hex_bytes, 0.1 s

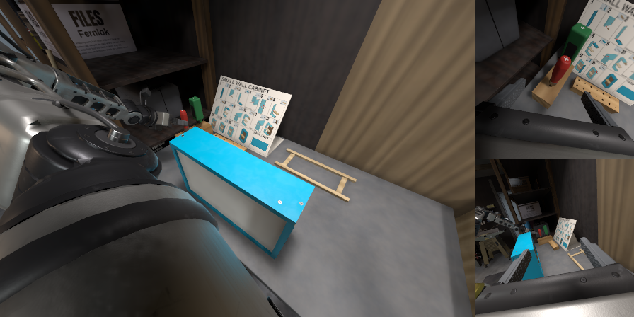R 396 199 100, -54 0 84, 84 -1 54, 96. L -282 368 613, 29 60 74, 94 -6 -32, 110. Base. Head 50 44. Camera 542, 0 70 72, 100 0 0

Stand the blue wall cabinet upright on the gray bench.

8008008008008008001F98338877D485D79B799003800800800800800
